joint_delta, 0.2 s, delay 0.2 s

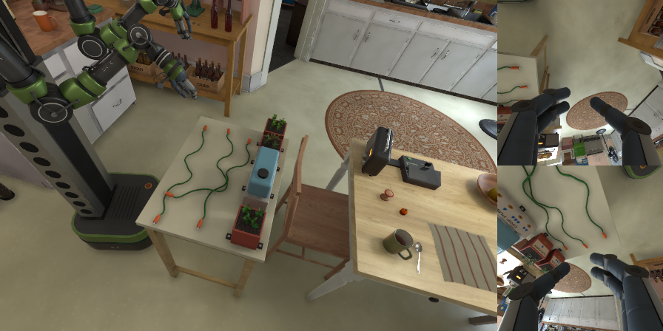R joints -36 3 117 -42 -84 -107, 518 -1 317, 37 19 -91, -76 63 -18, 29, tips 0 -23 145, 12 23 147, -12 23 147. L joints 15 -3 133 -39 -87 -122, 461 409 367, 35 18 -92, 12 96 23, 29, tips 0 23 145, 12 -23 146, -12 -23 146. Torso joints 816. Base. Camera 671 -788 877, 10 62 -77, 99 -1 12

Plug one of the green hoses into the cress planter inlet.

R501500500500500499501t500500500i500500499m500500499 L499500501499499500501t500500500i500500500m500500500 B565593437
